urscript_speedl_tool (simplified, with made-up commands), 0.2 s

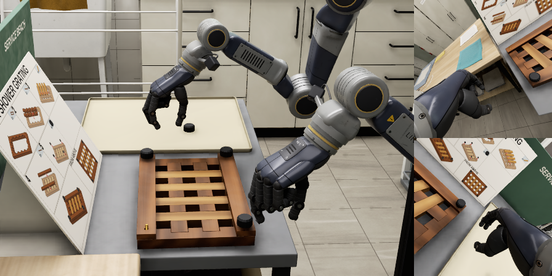R -85 586 1409, 0 100 0, -97 0 -25, 39, tips 15 20 125, 24 73 125, 7 74 125, -10 40 66, -21 39 59. L 123 522 879, 0 100 0, 98 0 22, 25, tips 14 -19 125, 15 -75 126, 7 -44 74, -10 -40 66, -21 -39 60. Base. Camera 1545, 1 41 91, 100 -2 0

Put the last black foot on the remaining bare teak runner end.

right: speedl(in_tool([-0.199, -0.144, 0.002, 0.00, 0.00, 0.00]), a=5)
right: rq_move(154)
right: set_thumb([0.000, 0.000, 0.000])
right: set_index([0.000, 0.000, 0.000])
right: set_middle([0.000, 0.000, 0.000])
right: set_ring([0.000, 0.000, 0.000])
right: set_little([0.000, 0.000, 0.000])
left: speedl(in_tool([0.000, 0.000, 0.000, 0.00, 0.00, 0.00]), a=5)
left: rq_move(190)
left: set_thumb([0.000, 0.000, 0.000])
left: set_index([0.000, 0.000, 0.000])
left: set_middle([0.000, 0.000, 0.000])
left: set_ring([0.000, 0.000, 0.000])
left: set_little([0.000, 0.000, 0.000])
set_base([0.000, 0.000, 0.00])
